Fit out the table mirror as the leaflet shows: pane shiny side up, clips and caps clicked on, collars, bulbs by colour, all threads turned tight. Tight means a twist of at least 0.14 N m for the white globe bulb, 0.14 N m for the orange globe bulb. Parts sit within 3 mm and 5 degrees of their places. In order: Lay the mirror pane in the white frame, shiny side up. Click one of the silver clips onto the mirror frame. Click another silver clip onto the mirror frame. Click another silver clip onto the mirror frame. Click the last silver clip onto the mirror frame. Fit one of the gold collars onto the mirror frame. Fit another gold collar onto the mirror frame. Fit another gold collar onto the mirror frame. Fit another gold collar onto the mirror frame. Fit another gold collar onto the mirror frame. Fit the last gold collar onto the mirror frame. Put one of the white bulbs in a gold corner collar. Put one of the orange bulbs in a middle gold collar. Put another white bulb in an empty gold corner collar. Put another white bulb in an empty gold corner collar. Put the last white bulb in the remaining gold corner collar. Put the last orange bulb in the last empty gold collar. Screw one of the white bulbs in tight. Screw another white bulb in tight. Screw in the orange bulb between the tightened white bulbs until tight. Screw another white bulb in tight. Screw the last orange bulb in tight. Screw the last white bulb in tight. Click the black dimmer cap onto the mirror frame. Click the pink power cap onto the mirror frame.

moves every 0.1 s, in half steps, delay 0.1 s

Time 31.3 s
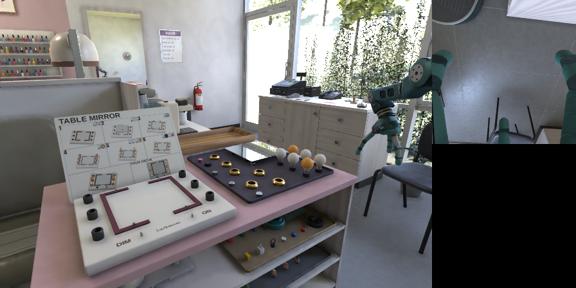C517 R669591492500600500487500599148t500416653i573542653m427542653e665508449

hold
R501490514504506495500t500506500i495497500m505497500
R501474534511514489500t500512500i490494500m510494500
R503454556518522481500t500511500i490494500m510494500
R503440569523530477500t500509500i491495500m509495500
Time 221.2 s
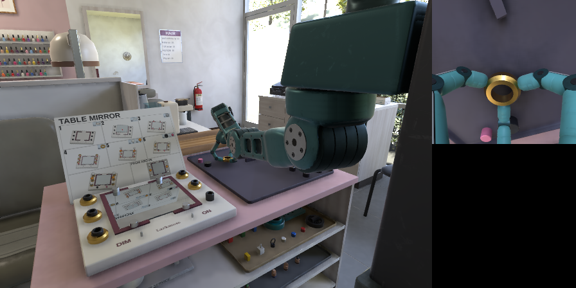C517 R510600510500600500461500408043t500467638i525514636m476514636e522556432

R500468500
hold
hold
hold
hold
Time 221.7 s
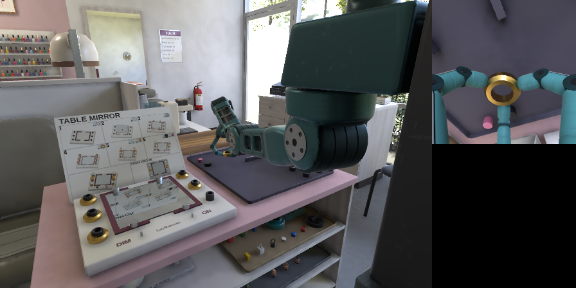C517 R510596510500600500461500408043t500467638i525514636m476514636e521554432

hold
R501494498
R500486500e500490500
R500478500e500476500
R500468500t500506498i494496498m505496498e500464500
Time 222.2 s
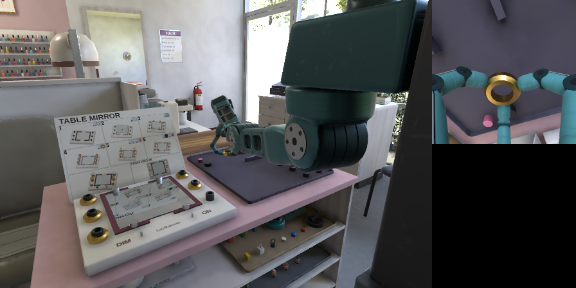C517 R510594510500600500461500408043t500467638i525514636m476514636e521553432

R501460498e500458500
R500452500e500454500
R500444500e499450502
R500446500e499450502
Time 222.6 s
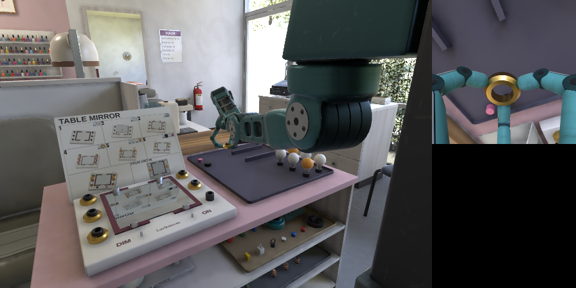C517 R510585510500600500461500408043t500468638i525514636m475514636e521545432

R500448500e500452500
R500454500e500454500
R500456500e500456500
R500458500e500456500
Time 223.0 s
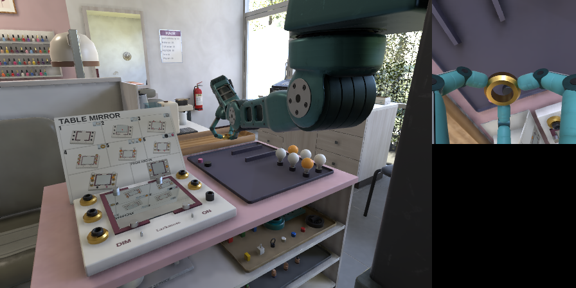C517 R510575510500600500461500408043t500468638i525514636m475514636e521535432

R500454500e500456500
R500456500e500458500
R498462499e500462500
R498464499e500462500
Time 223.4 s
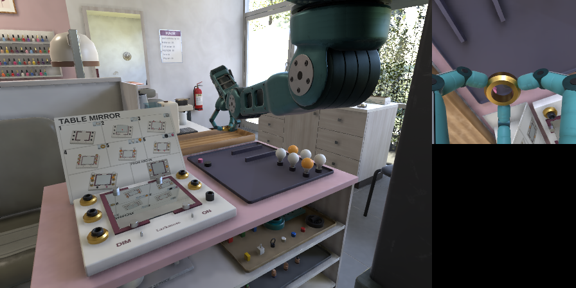C517 R510566510500600500461500408043t500468638i525514636m475514636e521526432

R500462500e500460500
R501456498e500458500
R501452498e500454500
R500452500e500452500
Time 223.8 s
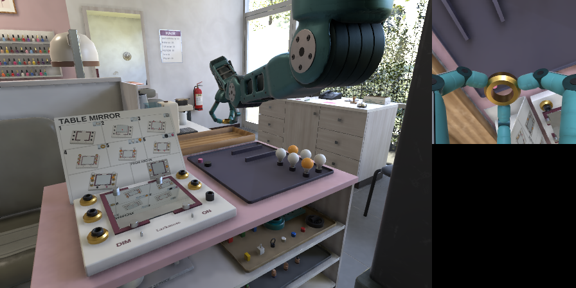C517 R510556510500600500461500408043t500468638i525514636m475514636e521516432

R500456500e500454500
R500456500e500454500
R500454500e500454500
R500452500e500454500
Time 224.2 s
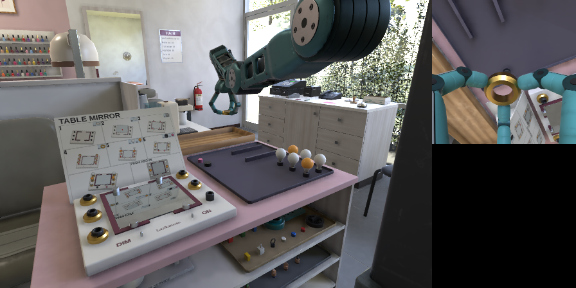C517 R510547510500600500461500408043t500468638i525514636m475514636e521506432

R500454500t500506497i495496497m505496498e500456500
R500460500e500458500
R500458500e500458500
R500458500e500458500
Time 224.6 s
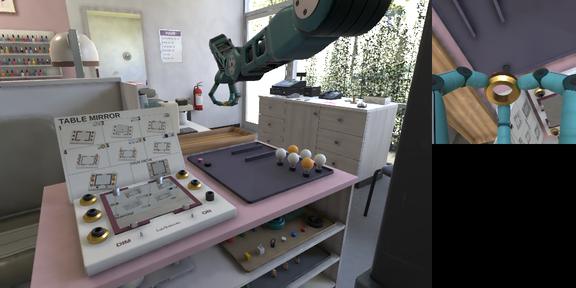C517 R510538510500600500461500408043t500468638i525514636m475514636e521497432

R500458500e500458500
R500468500e501462498
R500476500e501470498
R501486498e503484499
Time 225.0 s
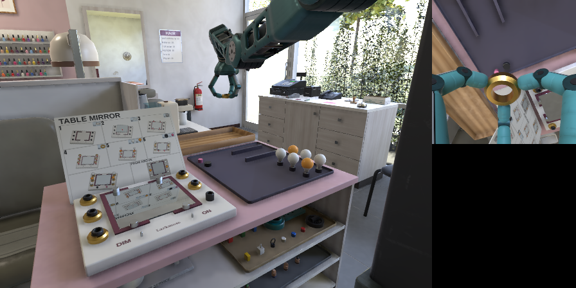C517 R510531510500600500461500408043t500468638i525514636m475514636e521489432

hold
hold
hold
hold
R495512476500502500500
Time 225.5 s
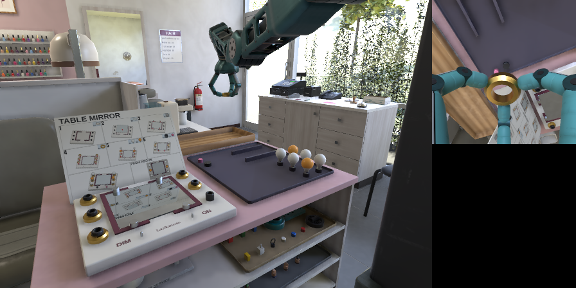C517 R510531510500600500461500408043t500468638i525514636m475514636e521489432

R490528450500504500500
R484546425500506500500
R480552412500508500500
R480558404498508499500
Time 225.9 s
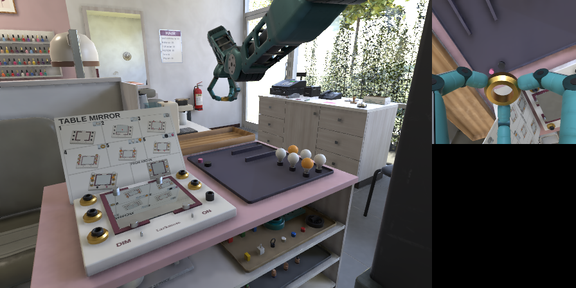C517 R508537499500600501458501409043t500468638i525514636m475514636e520508423

R481558403498508499500
R481558403497508501500
R481558403497508501500
R482558405498508499500
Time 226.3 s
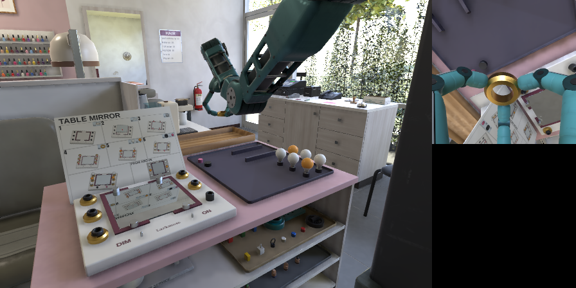C517 R505547482500600501454501411043t500468638i525514636m475514636e519521413

R480558404498508499500
R480556404498508499500
R482556405497508501500
R483558404497508501500
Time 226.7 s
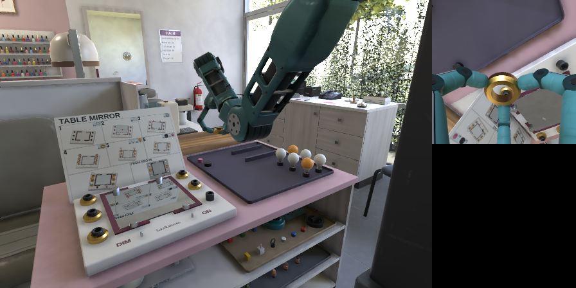C517 R500560460500600501448501414043t500468638i525514636m475514636e520537393

R482558405500508500500
R482556405498508499500
R482556405498508499500
R481556407497508501500
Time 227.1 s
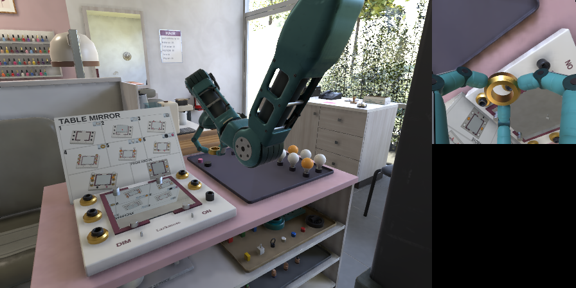C517 R497572440500600500443500418043t500468638i525514636m475514636e524545378

R483554411500508500500
R487544427500506500500
R491532448498504499500
R495516474497502501500
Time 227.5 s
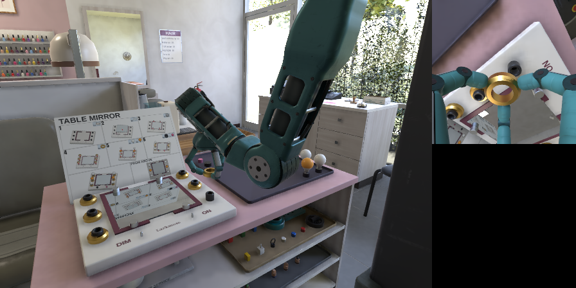C517 R493582424500600501439501420043t500468638i525514636m475514636e529548367

Rt500506497i495496498m505496498
hold
hold
R498516499
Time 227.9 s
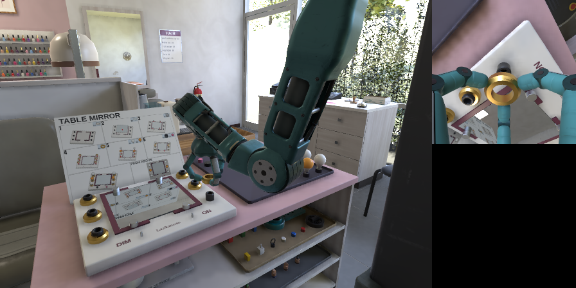C517 R493584422500600500439500421043t500468638i525514636m475514637e529548367

R498534499
R499544497
R501540498
R500536500
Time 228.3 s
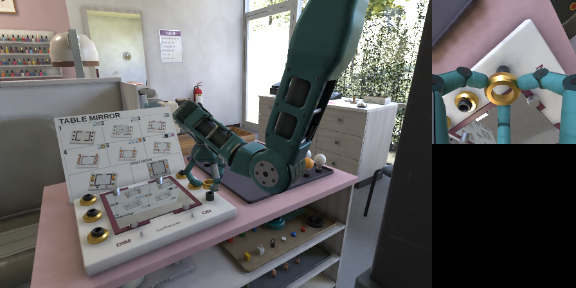C517 R493590421500600500439500421043t500468638i525514636m475514637e530549366

R500532500
R500528500
R500524500
R500520500
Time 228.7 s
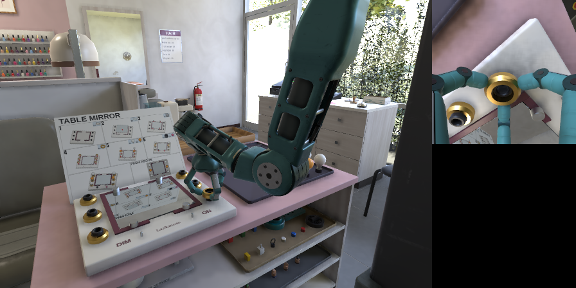C517 R493597421500600500439500421043t500468637i525514636m475514637e531549365

R500516500
hold
hold
hold
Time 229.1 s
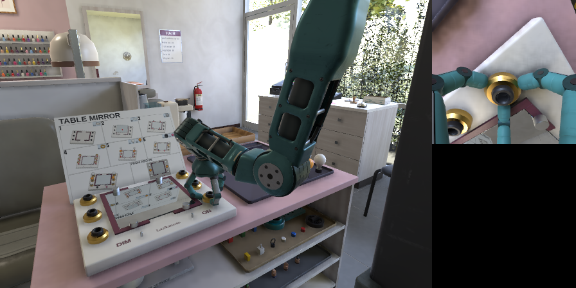C517 R493599421500600500439500421043t500468637i525514636m475514637e531549365

R500500500500502500500t500503499i497498499m503498499
R500498500t500501500i499500500m501500500
R500494500t500499500i501500500m499500500
R500490500t500499502i501501500m498501500
R500476500500502500500t500498504i502501500m498501500
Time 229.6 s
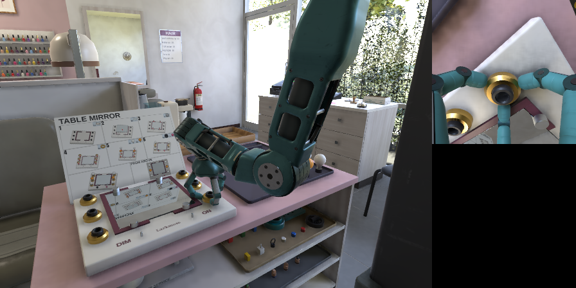C517 R493599421500600500438500421045t500467638i526515637m475515637e531549365

R500458500i503501500m497501500
R499440502t500493510i509505511m491505511
R500434500t500489511i512507515m488507515
R500444500
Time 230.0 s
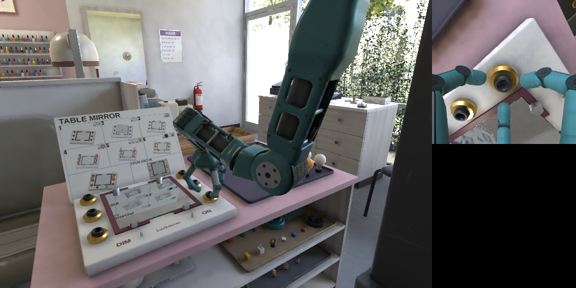C517 R493589421500600500438500422059t500461646i532519643m468519643e530549366

R500458500t500496503i506503506m495503506
R500478500m498501502
R500492500
Rt500498500
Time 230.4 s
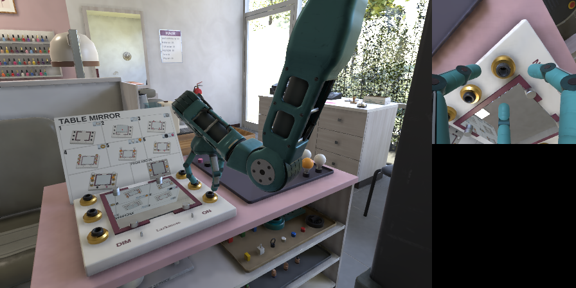C517 R493582421500600500438500422076t500455652i540523652m460523652e528548367

hold
hold
Rt500494502i504503501m495503501
Rt500484504i515509503m485509503
Rt500472502i526515501m474515501
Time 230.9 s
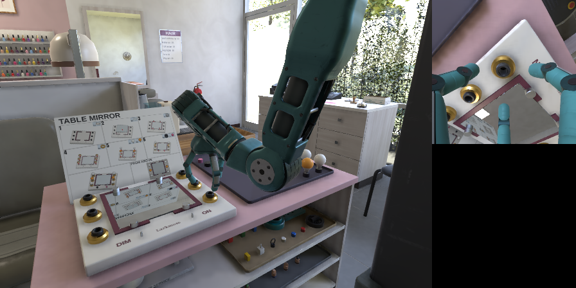C517 R493582421500600500438500422089t500447654i545526654m454526654e528548367

Rt500472499i527516499m473515499
Rt500479497m481511497
Rt500488498i509505498
Rt500495499
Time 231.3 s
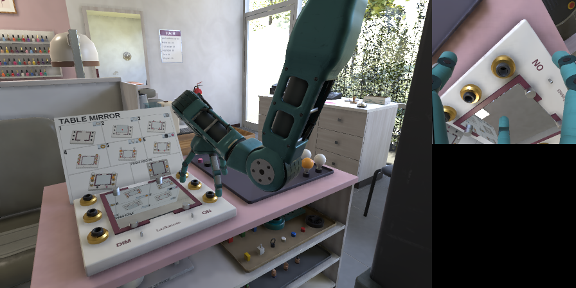C517 R493582421500600500438500422148t500419653i571541653m429541653e528548367

Rt500498499
hold
R505500503t500507500i497498500m503498500
R522498513t500513500i492496500m508495500
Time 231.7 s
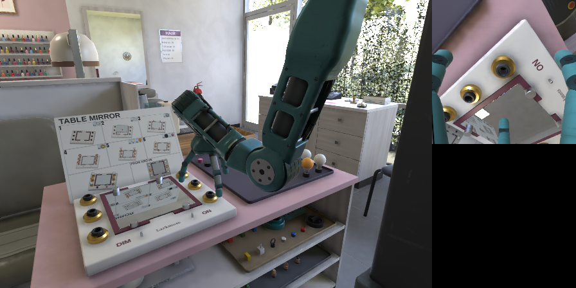C517 R493582421500600500438500422148t500417653i572542653m428542653e528548367

R544498524t500512500i490494500m510494500
R563498535t500509499i491495499m509495499
R577496543t500505499i491495499m509495499
R582496546t500504500i491495500m510494500
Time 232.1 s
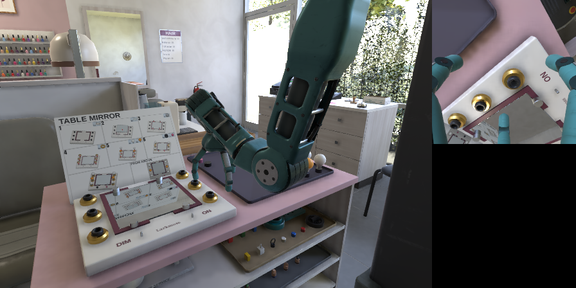C517 R505581428500600499438499422122t500431652i560534653m440535652e533549368

R584496547t500505500i490494500m511494500
R582496546t500506500i489494500m511494500
R582496546t500508500i490494500m510494500
R582496546t500508500i490494500m511494500
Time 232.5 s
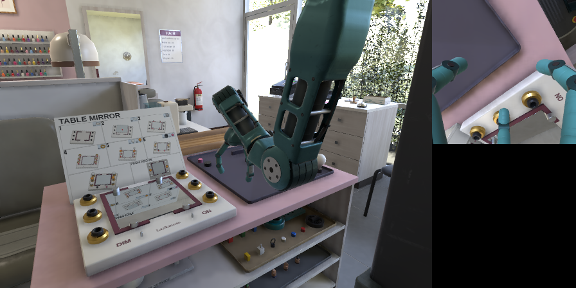C517 R522581437500600499438499422098t500438652i548527652m453527652e537549370

R584496547t500508500i496497500m505497500
R584496547t500508500i496498500m504497500
R582496546501498498500t500508500i496498500m503498500
R582494546t500509500
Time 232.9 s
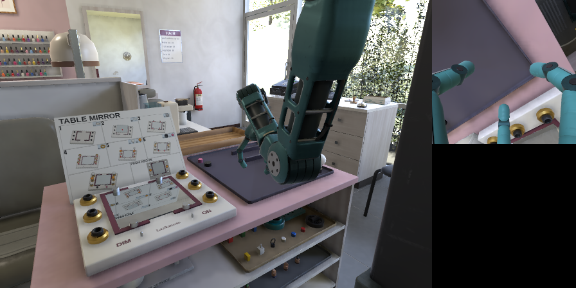C517 R539580447500600499438499421082t500448652i542524653m459524652e540548374

R582496546t500502500i495497499m505497499
R584496547t500501500i499500500m501500500
R582496546t500501500i499500500m501500500
R582494546t500505500i496497500m504498500
